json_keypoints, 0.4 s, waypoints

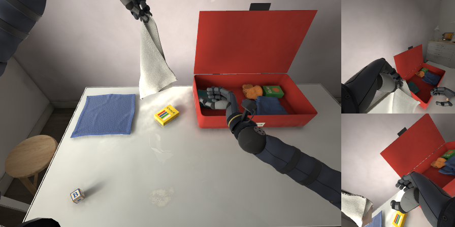R 569 -59 261, 48 85 -23, 87 -48 4, 41, tips 15 19 124, 21 75 125, 4 75 125, -13 75 122, -27 77 109. L 617 146 501, 7 -63 -78, -92 25 -29, 0, tips 13 -37 125, 17 -50 125, 4 -49 127, -13 -47 122, -28 -49 110. Base. Head 8 50. Camera 127 11 671, 64 9 -77, 14 -99 0
{"right": {"points": [511.4, -160.3, 288.8, 542.1, -43.9, 259.7, 595.8, -73.7, 262.1], "thumb": [14.6, 18.7, 124.0], "index": [21.0, 74.8, 125.1], "middle": [3.9, 75.4, 125.2], "ring": [-12.8, 75.4, 122.0], "little": [-27.2, 77.5, 109.1]}, "left": {"points": [607.9, 221.7, 593.9, 607.3, 148.9, 498.0, 625.7, 143.9, 503.8], "thumb": [13.1, -37.2, 125.2], "index": [17.3, -50.2, 125.3], "middle": [3.8, -49.5, 127.0], "ring": [-12.8, -47.2, 121.8], "little": [-27.8, -49.5, 109.5]}, "base": [0.0, 0.0, 0.000], "head": [0.140, 0.873]}

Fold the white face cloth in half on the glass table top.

{"right": {"points": [499.9, -130.2, 272.0, 532.0, -11.1, 260.3, 585.6, -41.5, 260.1], "thumb": [14.7, 18.5, 124.0], "middle": [3.9, 75.5, 125.1], "little": [-27.2, 77.7, 109.1]}, "left": {"points": [606.9, 227.1, 578.5, 600.6, 146.9, 489.0, 619.2, 142.0, 494.2], "thumb": [18.0, -64.3, 114.5], "index": [19.3, -35.5, 119.7], "middle": [5.0, -39.9, 122.2], "ring": [-12.8, -47.9, 121.8], "little": [-27.8, -50.2, 109.5]}}
